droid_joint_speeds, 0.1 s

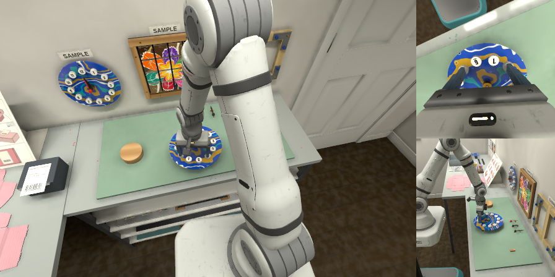R joints -21 30 129 0 21 30, 435 145 67, 0 0 -100, 16 99 0, 96. Torso joints 525. Base. Head -7 53. Camera -4 141 748, 59 -7 -80, -12 -99 0

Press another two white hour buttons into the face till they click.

[0.00, 0.09, -0.02, 0.00, -0.06, 0.00, 0.12, 0.000, 0.000, 0.000, 0.00, 0.00, 0.00]
